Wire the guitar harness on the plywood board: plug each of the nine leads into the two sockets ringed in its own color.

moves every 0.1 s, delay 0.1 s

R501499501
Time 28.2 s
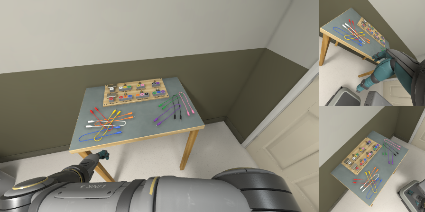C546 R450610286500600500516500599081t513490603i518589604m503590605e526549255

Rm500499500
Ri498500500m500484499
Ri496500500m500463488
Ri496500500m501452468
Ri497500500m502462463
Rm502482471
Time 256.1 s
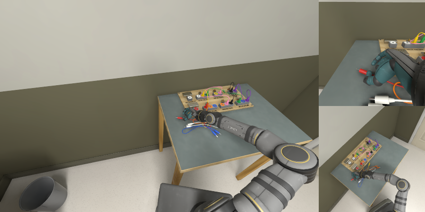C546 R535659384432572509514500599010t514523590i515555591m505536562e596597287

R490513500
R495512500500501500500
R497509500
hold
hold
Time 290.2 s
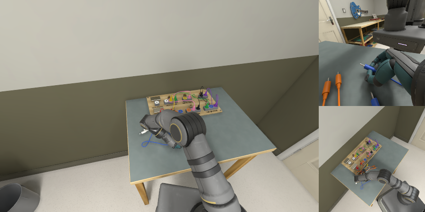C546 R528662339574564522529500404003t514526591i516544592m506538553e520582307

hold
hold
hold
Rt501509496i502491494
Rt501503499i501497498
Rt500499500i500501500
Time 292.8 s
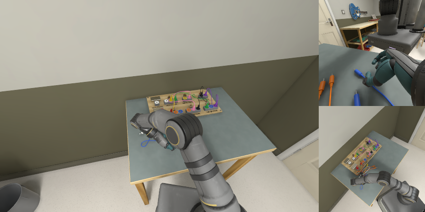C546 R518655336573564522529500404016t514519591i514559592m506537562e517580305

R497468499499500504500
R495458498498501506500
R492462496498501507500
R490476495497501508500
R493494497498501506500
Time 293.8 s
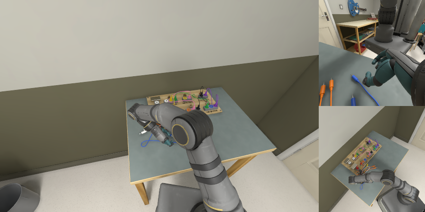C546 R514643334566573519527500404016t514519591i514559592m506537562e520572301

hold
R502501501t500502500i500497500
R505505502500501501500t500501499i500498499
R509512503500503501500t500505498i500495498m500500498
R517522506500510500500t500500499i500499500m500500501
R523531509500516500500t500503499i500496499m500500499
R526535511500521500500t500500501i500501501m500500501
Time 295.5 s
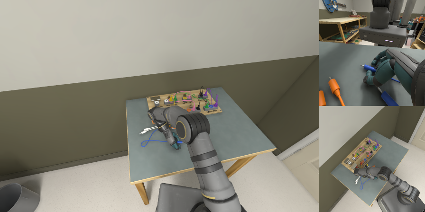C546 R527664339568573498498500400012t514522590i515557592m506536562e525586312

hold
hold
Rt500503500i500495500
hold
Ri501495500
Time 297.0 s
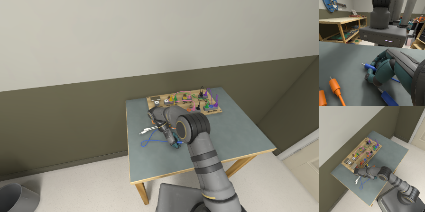C546 R527663339568573498498500400002t515528589i515547591m506537557e525586311

R501482500t501503499i501497498m500500498
R501479500m500500498e499488493
R501481500500501500500m500500498
hold
hold
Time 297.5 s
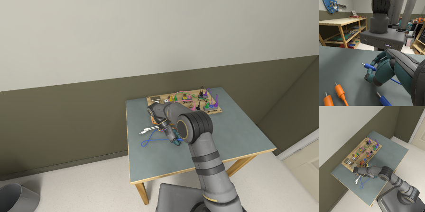C546 R527656340568573498498500400002t515528590i516548591m506537554e525582309

hold
hold
R501491503504501500500
R502481507509502499500
R503466513520505498500
R503456518529507497500
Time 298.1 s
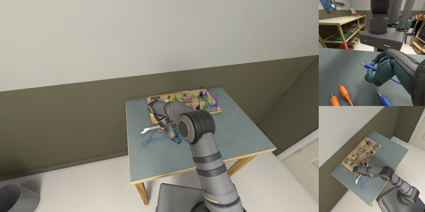C546 R528651341569573502495507400002t515528590i516548591m506537553e526579308

R503452521535510498500
R503454523538511499500t501505499i500495498m500501499
R504459524539512501500t501506498i500494497
R504463525539512503500t501507497i501493496
R504468526539513506500t501503499i501496498
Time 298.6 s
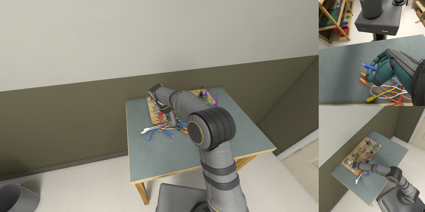C546 R529632352573562528481557420002t515528590i515548591m506538553e529564296

R504473528538513508500
R504478530538513511500
R504483531537512514500
R505489532536511517500t501505498i501495497
R506494533534510520500t501506498i501494497
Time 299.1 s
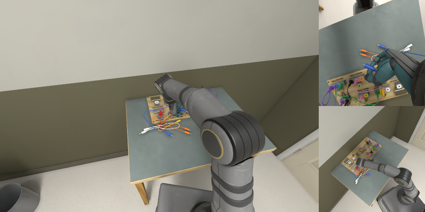C546 R530621365572551547459586470003t515528590i516548591m506538552e533556285

R506500533532509523500t501507497i501493496
R505506533530508526500t501508497i501492496
R506512531527506528500t502509496i502491495
R505515529524505529500
R505517524520503528500t502510496i502490494
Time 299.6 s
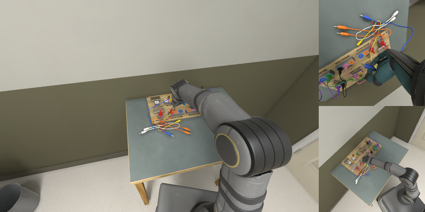C546 R532623380561550561428568515002t515528590i517548591m506538552e537552279

R505518520516501525500i500489494
R506518516512500521500
R505518513508500518500
R504518511506499517500
R503519511506498518500t502508497i502491495
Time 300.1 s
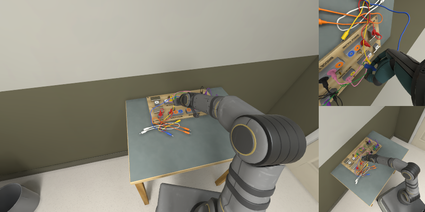C546 R533631388545555571411536528001t516529590i515547592m506538552e547554282

R504521511506498519500t501507497i501492495
R504522511506498520500t501508497i502491495
R503523509504498516500t501510496i502490494
R503523507503499511500
R501521504t501508497i500491494
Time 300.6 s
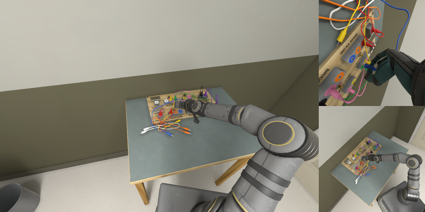C546 R534640392529559576405511528002t515528590i517547592m506538552e572567290

R500517501t501505498i499494496
Rt502504499i500495497
R500504500500499500500
hold
hold
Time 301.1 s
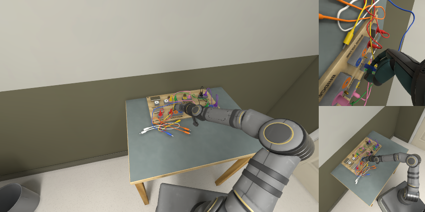C546 R534646393526559577404506527002t516528591i516547592m506538552e577573292

hold
hold
R500501499502501501500
R499502498503501501500
R499503498503501501500
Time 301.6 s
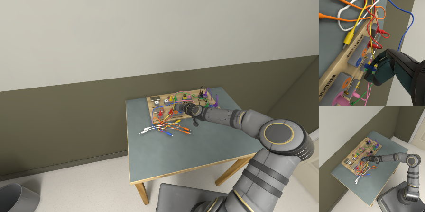C546 R534647393526558577404506528002t516528591i516547592m506538552e578574292

R500503499
R501503500
R501504500
hold
R500503500
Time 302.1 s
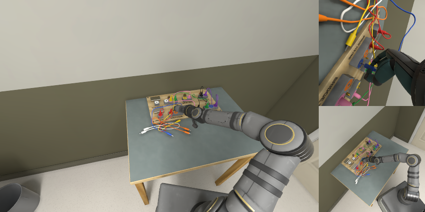C546 R534648393526556578404504528002t516528591i516547592m506538552e579575293

hold
hold
hold
hold
R501501501499501501500t501508497i501493496
R501502500498501502500t502513494i502488493m500500501
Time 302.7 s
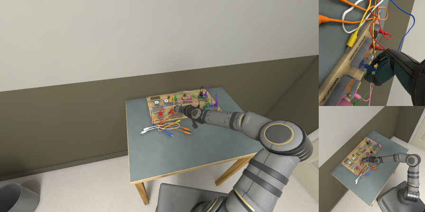C546 R534649393526556578404505528002t516528591i516547592m506538552e579576293

R501505500t503518490i504483488
R501507500t503520488i504482486
R502509500t504521487i505480484
R502511500m500500499
R502511500
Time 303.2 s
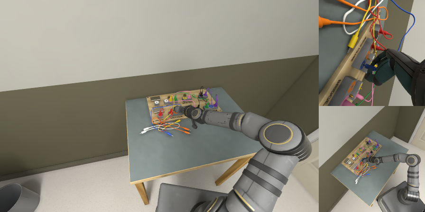C546 R534650393525558577404503529001t515529590i515547591m506538553e580577294

R502513500t504520488
R502512500
Rt504520487
R502505499
R502500499
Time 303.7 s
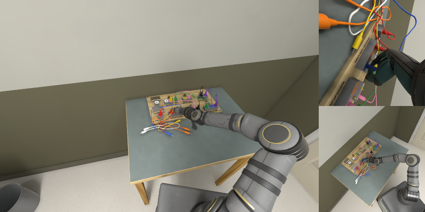C546 R534652393525558578404503529001t514530589i515548592m506538552e580579295

hold
hold
hold
hold
Rt503519488i505480485
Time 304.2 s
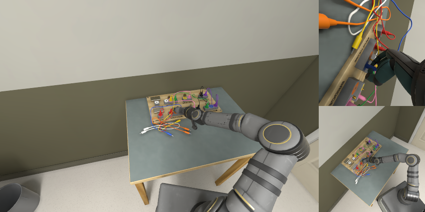C546 R534652393525558577404503529000t514530589i515548592m506538552e580578294

R501500499t501510495i502489494
R501499498t500499500i500499500
R500496494i499501500
R497491488499499499500t500498500i498501499
R493482481497496498500t500498500i499501499
R489475477492492497500t500496500i500503499
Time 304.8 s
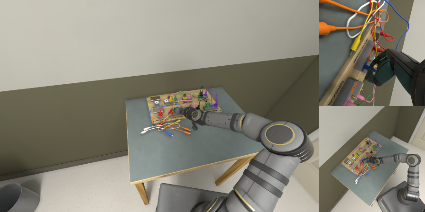C546 R533650390525559577404504528003t514528590i515550592m506538552e580576293

R486474477486487495500t500491501i499509500m500499504
R484475479481482494500m500499505
R483478481477479493500i499507500e478482496
R482482483476478492500t500498500m500500505
R478485484475476492500m500500505
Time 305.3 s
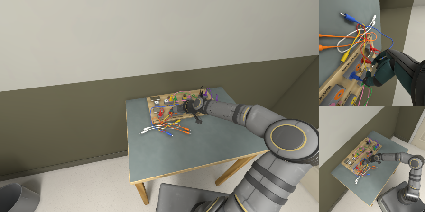C546 R527641381515572567401514507015t514520591i514558592m506537557e574566286

R476489484474475491500
R476494483472474490500m500500503
R475499483471474490500
R473505482470473490500
R472511480470472490500
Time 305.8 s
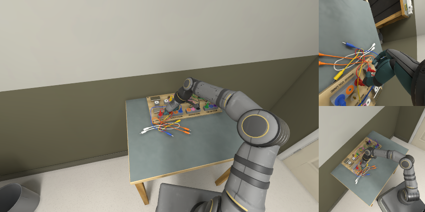C546 R515637372506594534412520458016t514519590i514560592m506537562e563569297

R473520479470472489500
R475527479471473490500
R480533480475477491500
R486534481480482493500
R493529485488488495500
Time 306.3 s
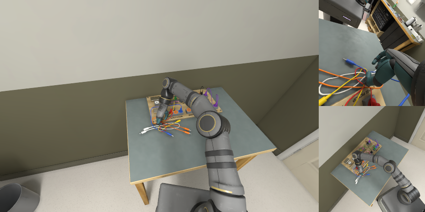C546 R504648362514599495438505421016t514519590i514560592m506537562e544590315

R497521490494494498500
R499511495
hold
hold
hold
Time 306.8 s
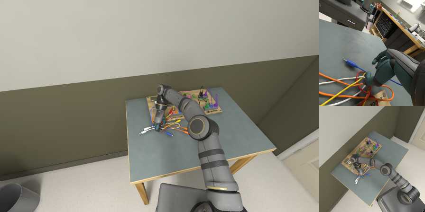C546 R503655359517598488445500417016t514519590i514560592m506537562e538598318

R503500499500500500500t500502500i500497500
R506501497500499500500t500506499i501494498m500500499
R513504492500496500500t500502500i500498500m499500500
R518507489500493500500t500506498i501494497m500500499
R521511487500491500500t501512495i502488494m500500497
R521514487500490500500t500499501i500501501m500500501
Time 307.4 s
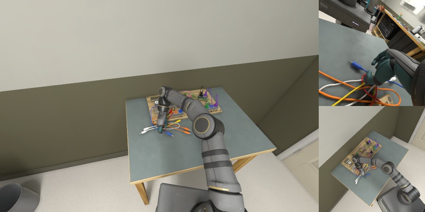C546 R506657357518598489448500414010t514523590i514556591m505537562e542595317

R517515490500493500500m500500501
R511514493
R506511496t500496501
R503508498
hold
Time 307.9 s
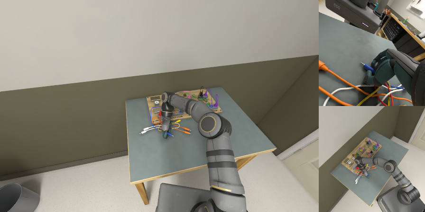C546 R512663353519598491456500410011t514523591i515556592m505537562e547593316

R501502500
hold
hold
Rt500505500i500495500
hold
Ri500495500
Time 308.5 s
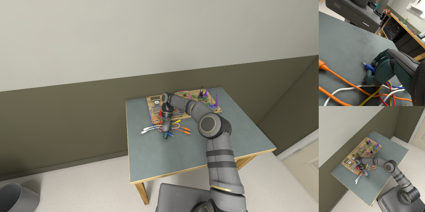C546 R512664353519598491456500410011t515523590i515556592m505537562e547594317

Ri501495500
Ri501495500
Rt500501500i501495500
Rt500499499i500499499
Rt500503498i500496497m500500498
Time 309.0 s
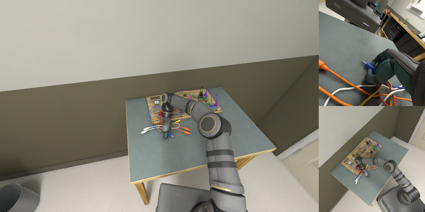C546 R512664353519598491456500410003t515527590i516549592m505537562e547594317

Rt501508496i501493495m500500497
hold
Rt501505499i501496499m500500497
Rt500503500m500500497
R501498500
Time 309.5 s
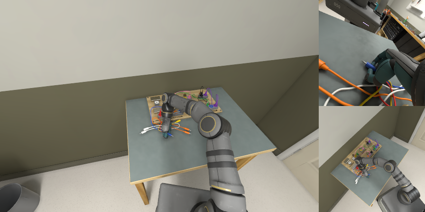C546 R512664353519598491456500410002t515528589i516548591m505537558e547594317

R501495500t500503499m500500497
R501491501t501504498
R501487500
R501487500m500500498
hold
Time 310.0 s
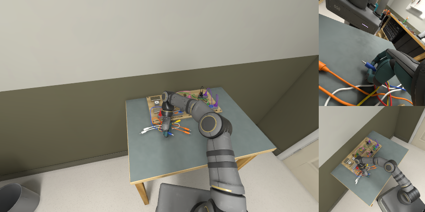C546 R512661353519598491456500410002t515528590i516547591m506537555e547593316

R501496500
hold
Rm500501499
hold
hold
R503491499
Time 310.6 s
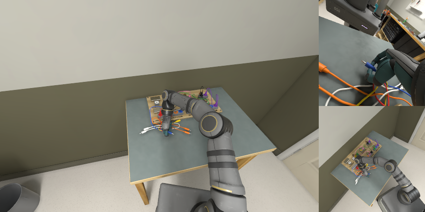C546 R513660353519598491456500410002t515528590i516547591m505538553e547592316

R506478497
R509466495
R510461493
R512460492
R512460492
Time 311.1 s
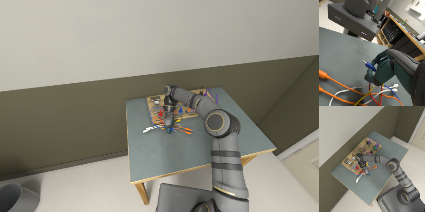C546 R515650351519598491456500410002t515528590i516547591m505538553e549586313

R512461491
R512461491
R512461490
R512462490t501505498
R510470491t501506497i500495497
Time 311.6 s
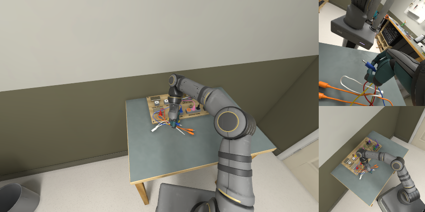C546 R520633348519598491456500410002t515528590i516547591m505538553e553576307

Rt501507497i501493497
R503494498t501508496i501493496
R501498500t501509496i502492496
Rt501510496
Ri501490495
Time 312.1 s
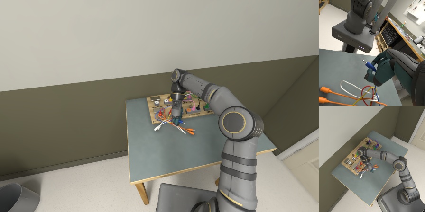C546 R522625345519598491456500410002t515528589i516547591m505538553e554572304

R501500500t501510496
hold
hold
R503488497501500503500t504510496
R505477494503500505500i495491494
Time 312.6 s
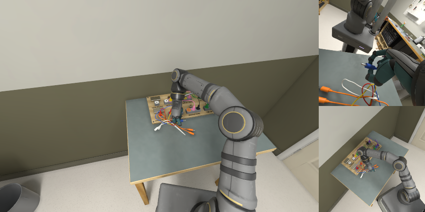C546 R522625345519598491456500410000t513529589i522545591m505538553e554572304

R507469491504500507500
R508468490504500508500
R509469489503500508500
R510470488503500508500e512485479
R512471486503500508500
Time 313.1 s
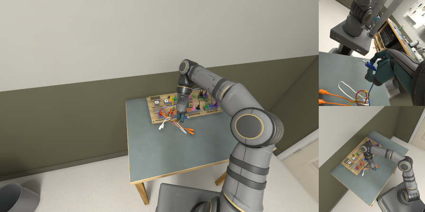C546 R524614342509600496456500410000t515529590i519546592m505538553e557565296

R512473485503500507500t504510495
R509481489502500505500
hold
hold
R500500500t502508496i498491494
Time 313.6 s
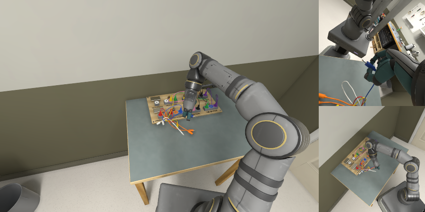C546 R528604337500600500456500410000t517529590i519546592m505538553e560560288

Rt501505498i498494496
Rt500504499i496495497
Ri495496497
Ri499496497
Ri501496498
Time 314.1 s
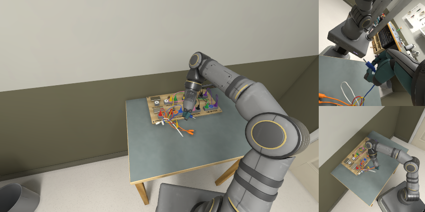C546 R528604337500600500456500410002t516528590i516547592m505538553e560560288

hold
hold
hold
hold
R513502502
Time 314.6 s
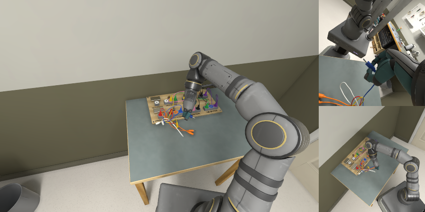C546 R528604337500600500456500410002t516528590i516547592m505538553e560560288

R526506505501500501500
R535509506501501502500
R537510507
R536511507501500502500
R536512507
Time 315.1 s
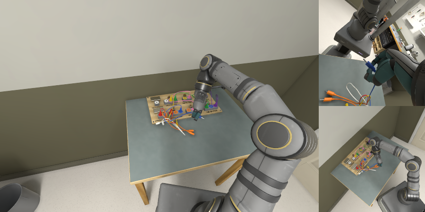C546 R539607339498600501455500411002t516528590i516547592m505538553e564561287

R536513507501500502500
R535513506
R535514506501500502500
R535514506
R534515507501500501500
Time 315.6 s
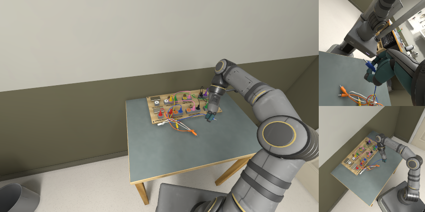C546 R555614342495600502455499410002t516528590i516547592m505538553e570564288

R532514507501500501500
R522510505
R511505502
hold
hold
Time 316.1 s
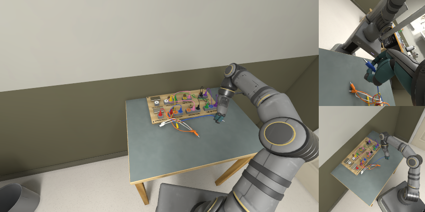C546 R565618344494600503455500410002t516528590i516547592m505538553e574568290

hold
R500504493500499500500
R499512486500497501500
R498532478501493502500
R498553475501490503500
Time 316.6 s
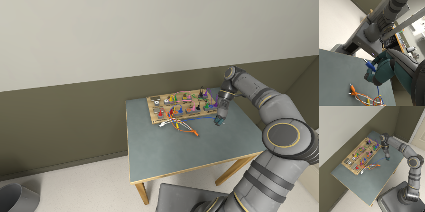C546 R565621341493600503457500410002t516528590i516547592m505538553e574567288

R499568478501488503500
R499572483501488503500t500506497i501494496
R500567489501490503500t500508497i501493496
R500559493501492502500t500509496i501492495
R500548496501495502500t501509496i502491495
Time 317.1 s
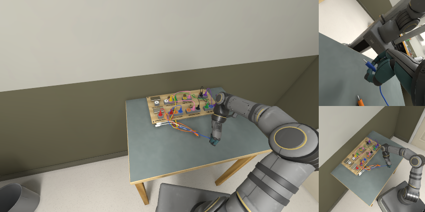C546 R564650333488599503473499404001t515528590i516547591m505538553e579570287

R500538498t502510495i502490494
R500526499
R500516499t502509497i500491495
R500508500t501505499i499494497
R500503500t501504499i498495497
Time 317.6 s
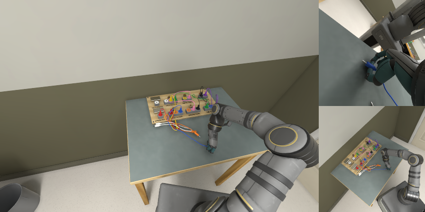C546 R564663332487599503476500403000t515529589i518546591m505538553e583577291

hold
hold
Ri501495498
Rt501503499i501498499
Rt499500500i500499500
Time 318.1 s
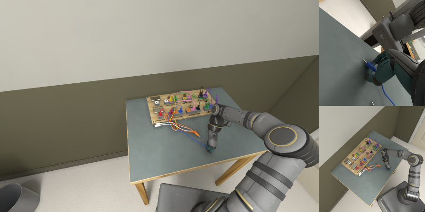C546 R563664332487599503476500403001t515528590i516547592m505538553e583577291

Rt500499500i500501500
Rt500498500i500502500
Rt500498500i499503500
Rt500497500i499503500
Rt499492500i498511500m500499503
